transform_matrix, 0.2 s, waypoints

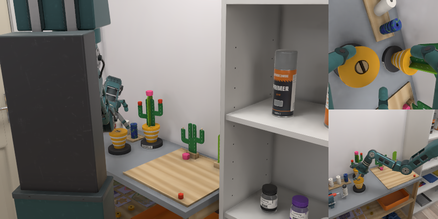R 688 56 154, 58 -24 -78, 3 -95 31, 101, tips 0 -58 152, 50 29 152, -52 30 152. Base. Camera -955 -390 724, 94 14 -30, 13 -99 -3
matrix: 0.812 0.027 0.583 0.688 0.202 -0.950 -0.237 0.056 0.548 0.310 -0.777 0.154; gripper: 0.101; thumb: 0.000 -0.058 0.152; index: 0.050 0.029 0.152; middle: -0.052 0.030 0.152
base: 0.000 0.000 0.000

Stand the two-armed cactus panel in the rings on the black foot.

matrix: 0.815 -0.008 0.579 0.677 0.177 -0.949 -0.262 0.028 0.552 0.316 -0.772 0.182; gripper: 0.083; thumb: 0.000 -0.053 0.152; index: 0.039 0.022 0.153; middle: -0.042 0.024 0.152
